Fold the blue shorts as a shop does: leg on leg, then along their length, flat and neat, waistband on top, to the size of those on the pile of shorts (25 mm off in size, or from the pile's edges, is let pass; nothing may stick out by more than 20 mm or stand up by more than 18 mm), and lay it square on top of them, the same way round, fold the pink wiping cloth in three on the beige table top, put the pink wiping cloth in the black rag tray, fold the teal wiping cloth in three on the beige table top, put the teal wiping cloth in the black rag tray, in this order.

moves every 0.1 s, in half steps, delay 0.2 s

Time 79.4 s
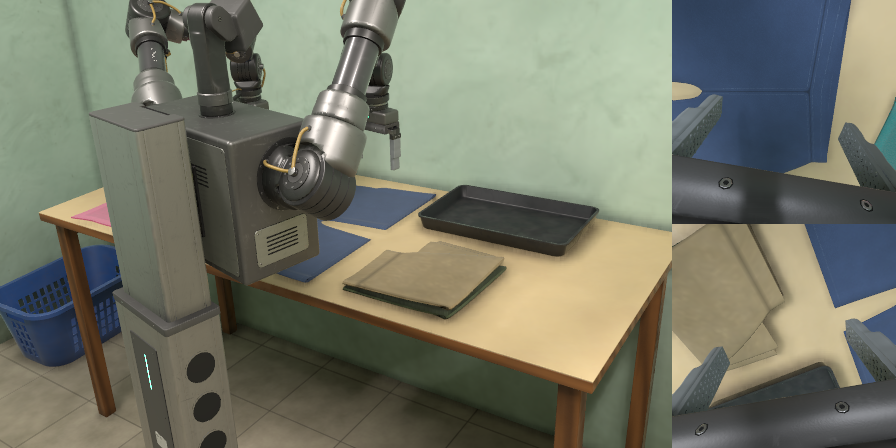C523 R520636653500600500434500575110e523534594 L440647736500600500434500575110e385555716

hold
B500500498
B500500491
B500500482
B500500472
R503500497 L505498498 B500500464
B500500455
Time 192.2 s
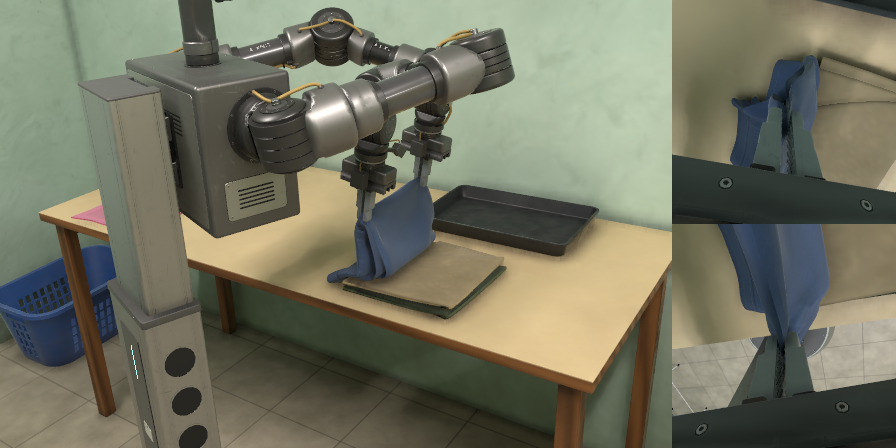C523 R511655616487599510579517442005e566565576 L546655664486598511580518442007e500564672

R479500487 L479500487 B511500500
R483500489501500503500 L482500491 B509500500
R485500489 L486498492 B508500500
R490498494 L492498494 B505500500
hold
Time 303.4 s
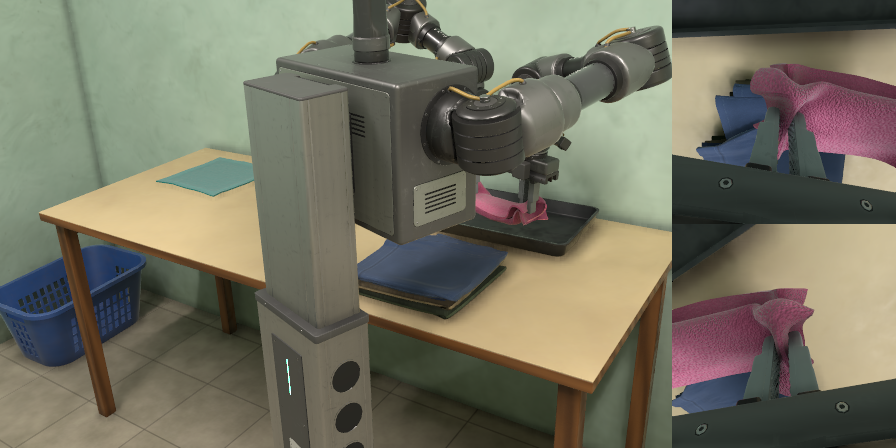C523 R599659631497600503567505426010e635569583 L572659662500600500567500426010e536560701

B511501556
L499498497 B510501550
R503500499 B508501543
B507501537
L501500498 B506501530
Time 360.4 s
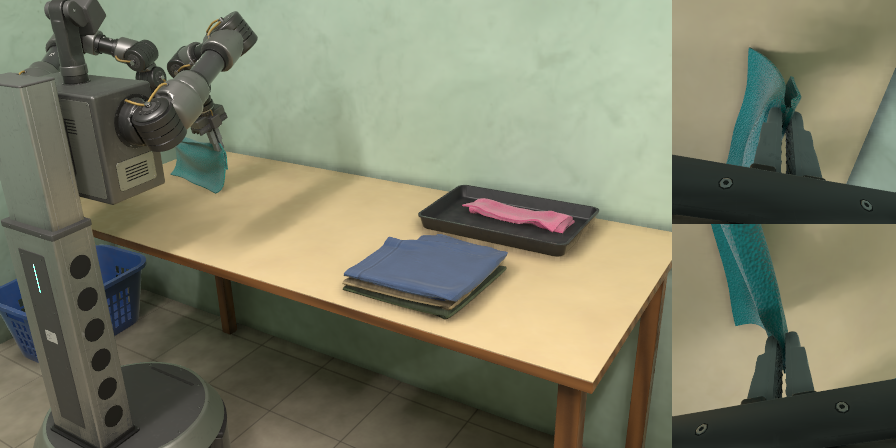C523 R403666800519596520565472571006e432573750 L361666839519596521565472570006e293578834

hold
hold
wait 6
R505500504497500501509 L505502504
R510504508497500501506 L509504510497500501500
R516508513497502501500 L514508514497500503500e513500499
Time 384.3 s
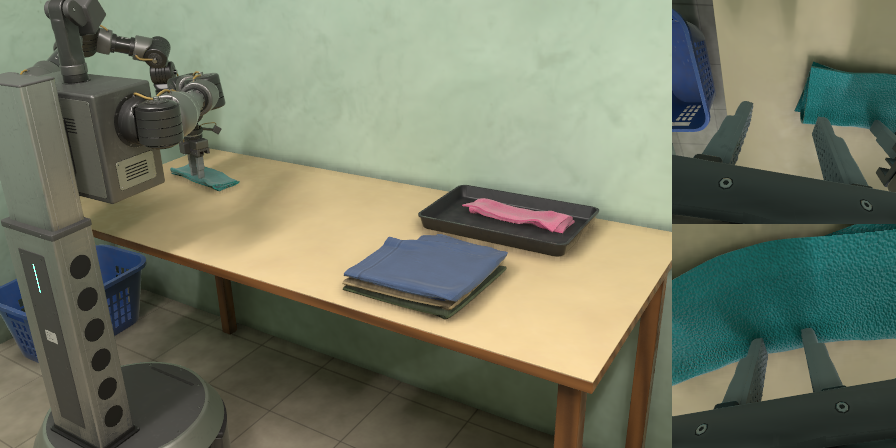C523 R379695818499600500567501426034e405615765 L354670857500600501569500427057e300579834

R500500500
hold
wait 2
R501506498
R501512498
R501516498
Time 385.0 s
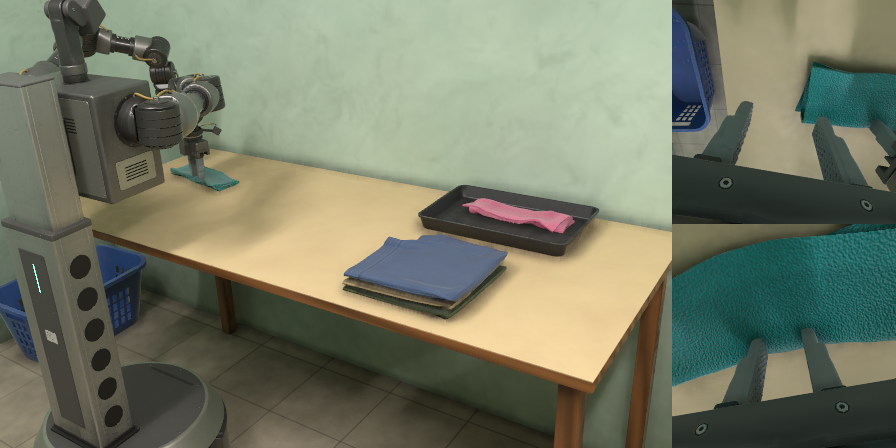C523 R379695818499600500567501426034e405615765 L354670856500600501569500427057e300579834

R500514500
R501512498
R501510498498500499500
hold
hold
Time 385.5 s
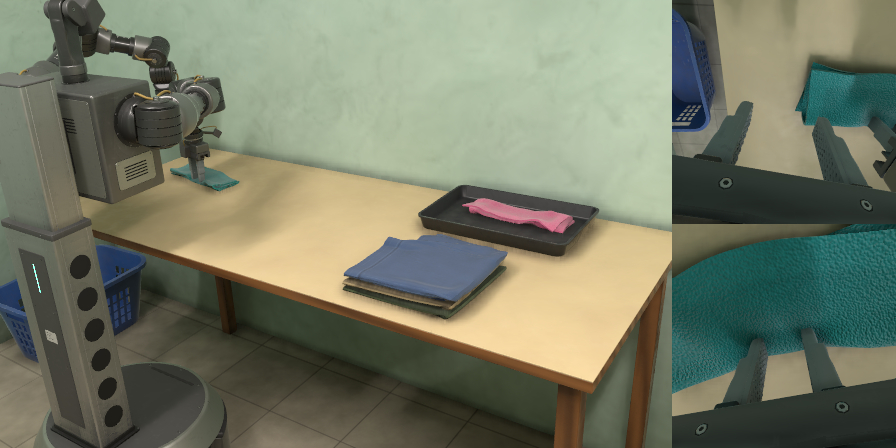C523 R380697818500600501567501426033e405616765 L354670856500600501569500427057e300579834

hold
R500498500
R500486500e501478503
R502474501e504468502 L502500501497502501500
R504466500498500499503e506462500
R508462497e509460499 L503498497e503500499
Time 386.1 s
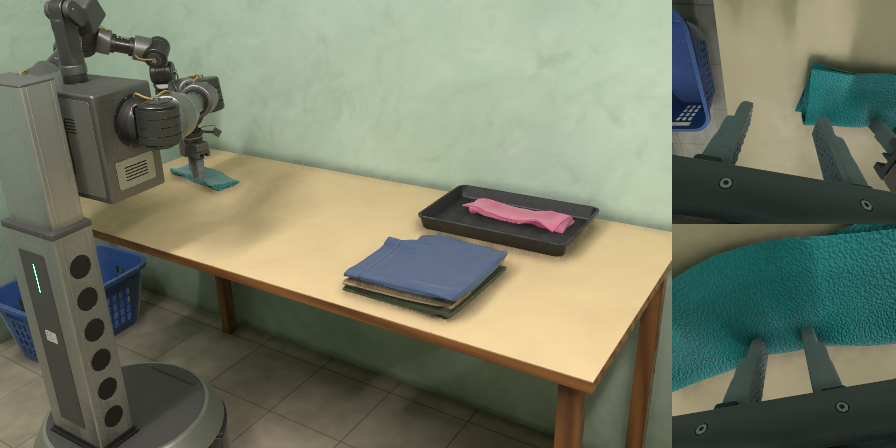C523 R380695818500600500567500426034e405613765 L354670856500600500569500427057e301579834

R509464493e514460497 Le502496501
R513462495e517456496 L506496496
R516468492500500500504e526462494 L505504493
R523466490e534458490 L510502491
R528468485500500500505e535456488 L513502488
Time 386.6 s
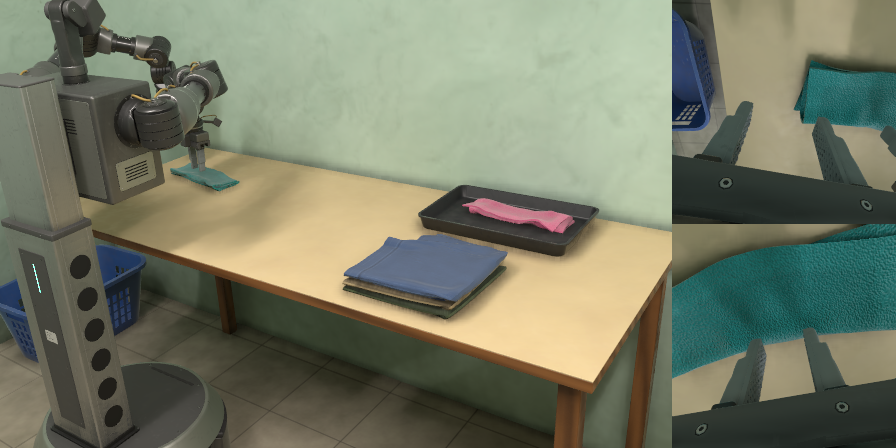C523 R382686817500600499567499426041e408603765 L355670856500600499568500427057e302579834

R536468480e544452483 L518504483
R540468475500500500505e546456482 L518504482
R546470473500498500500e550452477 L522504479
R550472473500498500504e552454474 L524504478
R551474471 L524506478
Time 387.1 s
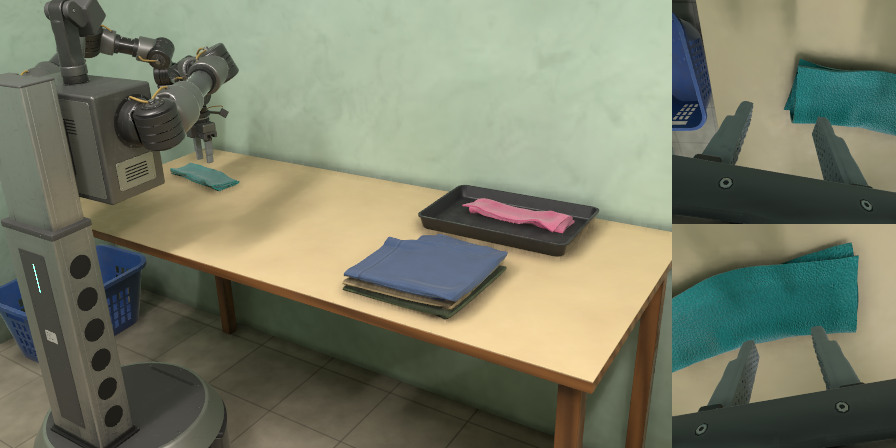C523 R391678812500600500567500426051e419591760 L359671852500600499568500427057e305580833

R546478473 L521504481
R539482479500498500500 L518504483
R528488484e524480484 L512502486
R517492490 L507502492
R506498496498500499503
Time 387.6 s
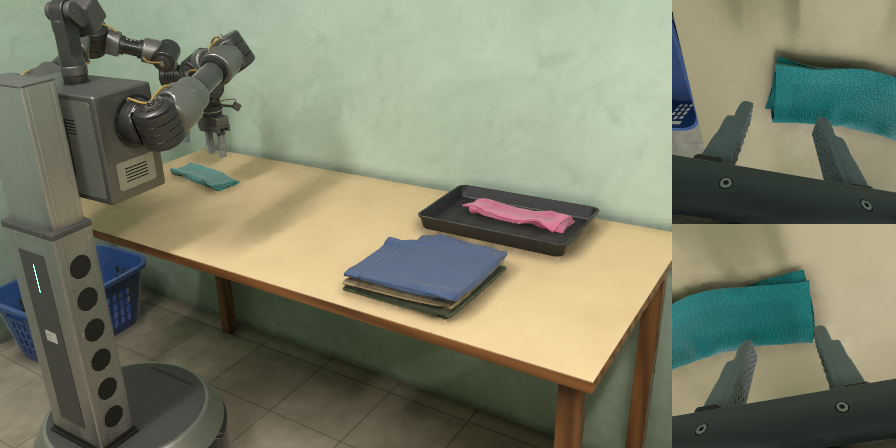C523 R402673807500600500568500427055e430584755 L364672848499600500568500427057e309580833

L500500500
hold
hold
hold
hold
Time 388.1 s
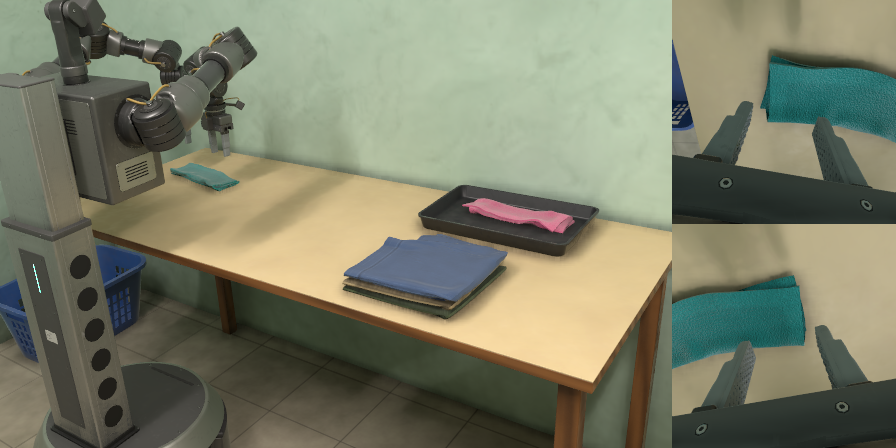C523 R403672806501600499568499427058e430584754 L365672847500600499568500427057e309581832

R498506499501500503500 L499506497
R496514498503500503505 L497516497499498497505
R495524496503500503500 L494526493497498497500
R495530496503500503508 L494530493497500497508
R493534497505500504500 L495532491497500497500
R494536498505500504500 L495536491495500496500
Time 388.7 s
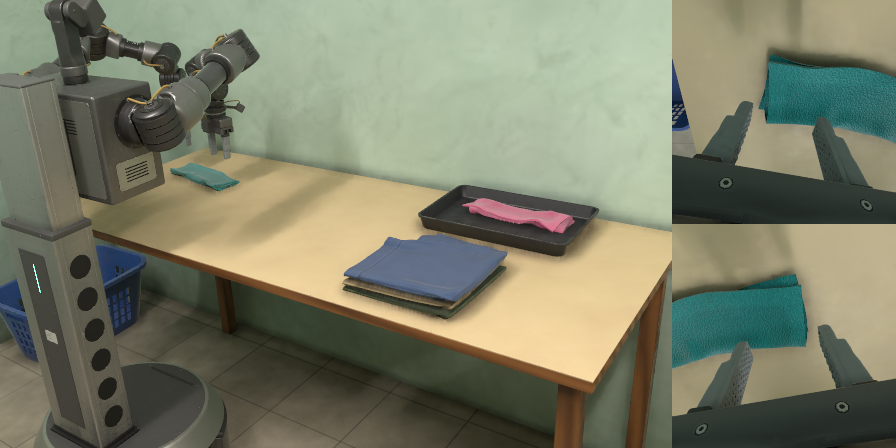C523 R402676805499600501569501427066e433587754 L364676846501600498569498427065e307584834

R495536496505498504500 L496538494
R496536498 L498538495497500497500
R496538498504500502500 L497538497497500497500
R498536499504500502500 L499536497498500495500
R498536499503500503500 L498536499
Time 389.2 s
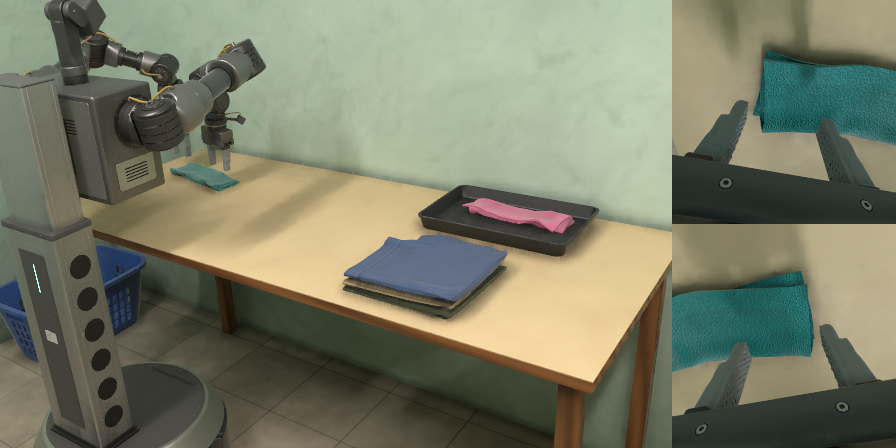C523 R401685805496600504569506428066e436594754 L363685844504600495569494427065e305590836

R500532500 L500532500499500497500
R501530498501500503500 L502530501498500499500
R500524500502500501500 L500526500498500499500
R500520500502500501500 L501522498
R500516500 L500514500
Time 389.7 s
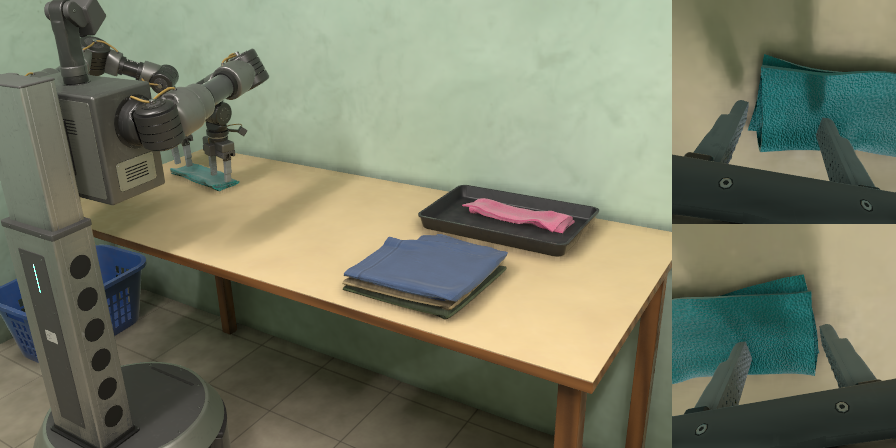C523 R401693805493600506569509428066e438600755 L363693844506600494568491428065e305596837

L500508500
hold
hold
hold
R500502500 L501502498
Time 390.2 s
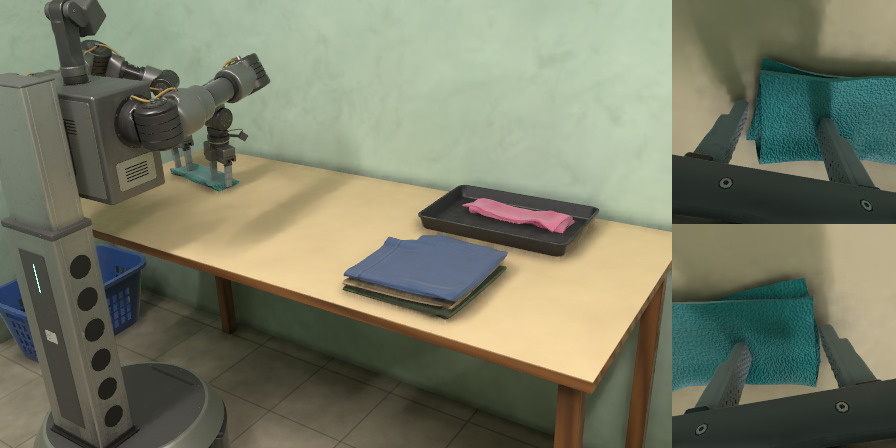C523 R401696805493600507569509428066e438601755 L363696844506600494568491428065e305598837

R500508500 L501506498
R500512500 L501510498
R500512500 L500512500
R500510500 L501512498
R500510500 L501512498
hold
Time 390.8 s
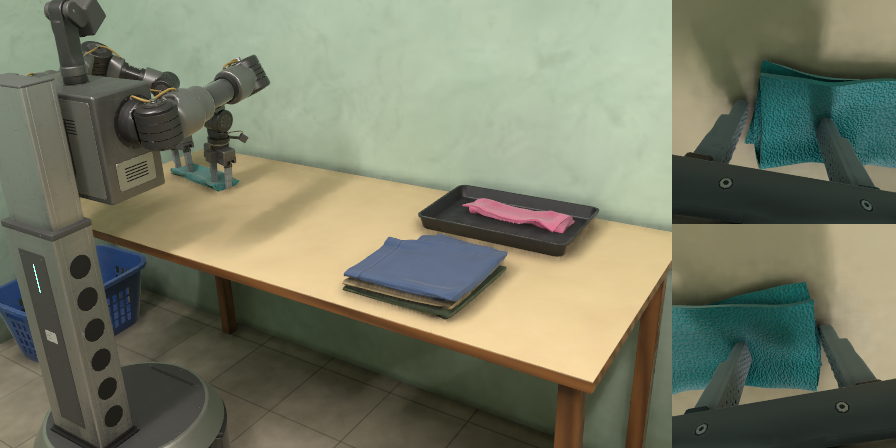C523 R401698805493600507569510428066e438603755 L363698844506600494568491428065e306599838

R499508502 L500510500
R499510502 L500512500
hold
R500510500
hold
L501512498
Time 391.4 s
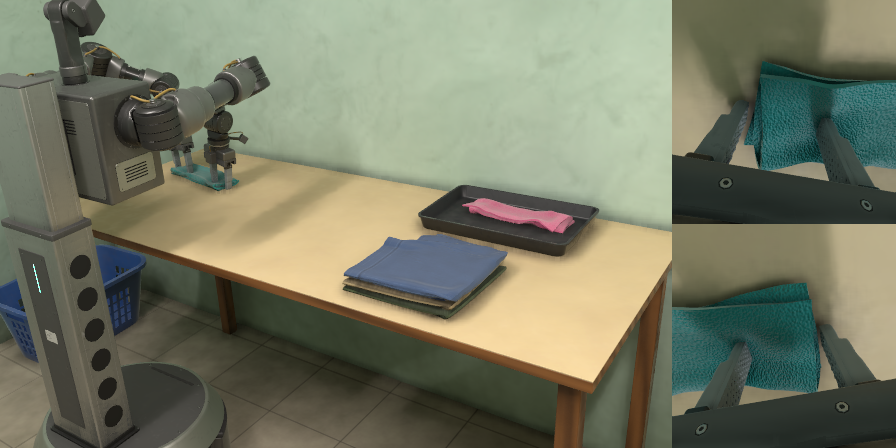C523 R401698805493599508569510428065e438603755 L363698844507600493568490428065e305600838

R499512502
L501512498499500502503
L500512500499500502503
L500512500501500503503
hold
hold
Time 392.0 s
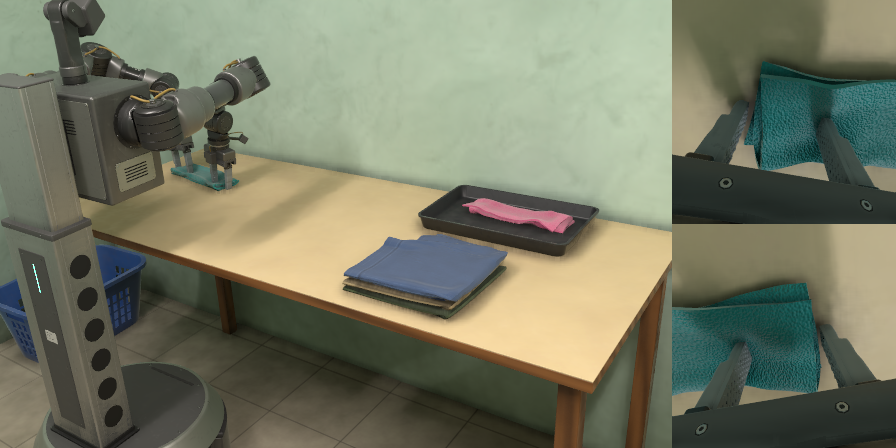C523 R401698805493599508568510428065e438603755 L363698844507600493569490428067e305600838

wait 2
R499510502498500499496 L503512499499500502494
R497510503
R496510505500500500490 L504512495500500500490
R496510505500500500490 L507512494
R496512505499500502490 L503512499500500500494
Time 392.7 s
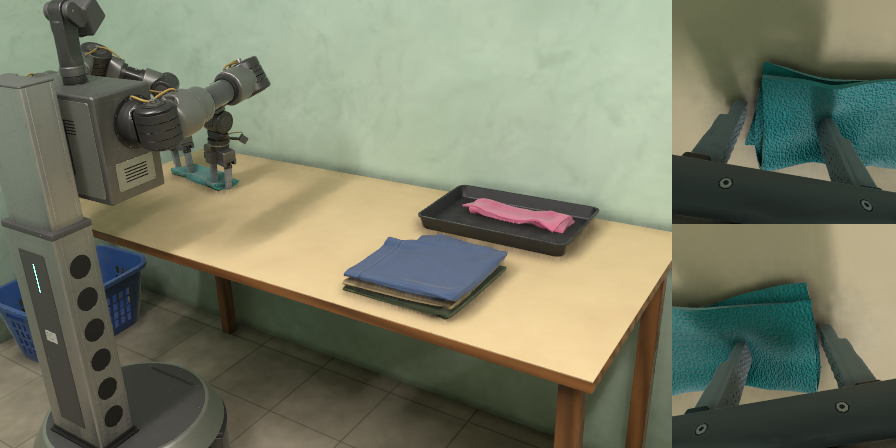C523 R400698805493599508568511428065e438603755 L363698843507599492568489428060e305600838

R498512504498500499496 L503512499
R496510505500500500492 L500514500499500502495
R496512505 L503512499499500502500
R498512504499500502496 L501512498500500500495
R496512505 L503514497500500500500
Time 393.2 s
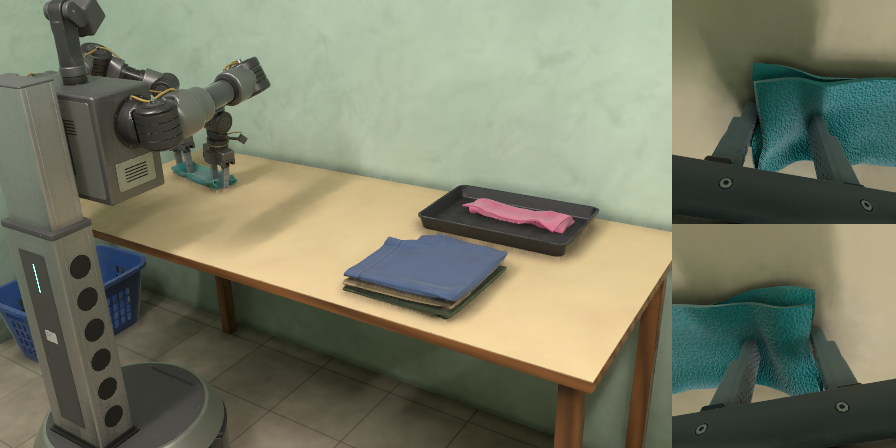C523 R399698806491599510568513428047e438604755 L364698842509599491568487428047e305600838

R498512504499500502495 L501512498498500499495
R496512505 L503512497
R498512504500500500500
L500514500499500502500
R499512502
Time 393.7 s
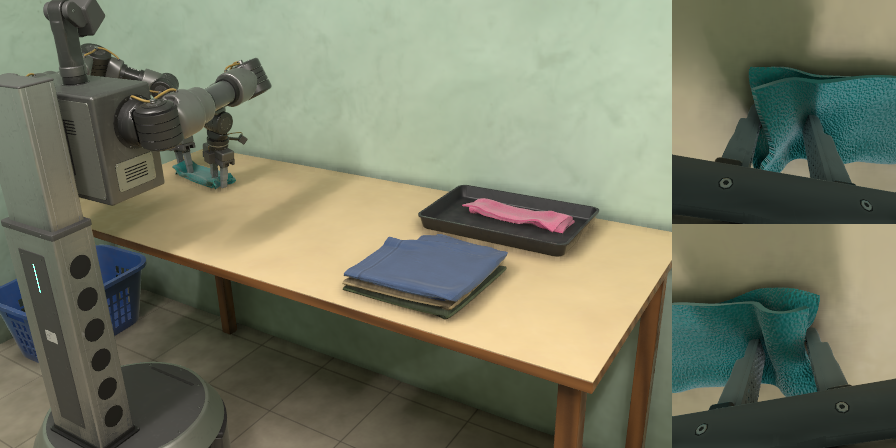C523 R398698807489599511568515428038e439605754 L365698841511599490568485428038e305601838

hold
hold
R498512504498500499495 L500512500499500502495
R497510503 L501512498
R496510505500500500490 L503512497500500500490
R495510507 L501510498500498500500
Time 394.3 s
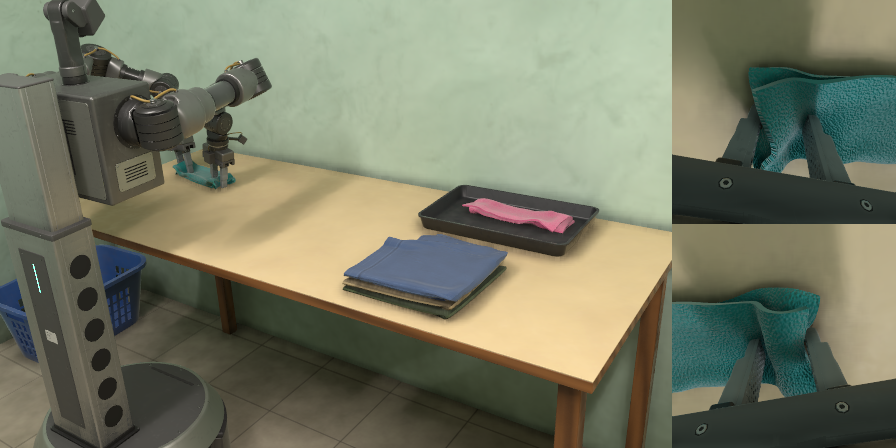C523 R398698807489599512568516428038e439605754 L365698841511599489568485428037e305601838

R498510504499500502495 L500512500498498499495
R496510505 L503512499
R496510505499500502493 L503510497498500499494
R495510507502500501500 L503510497
R496510505502500501493 L503510497498500499493
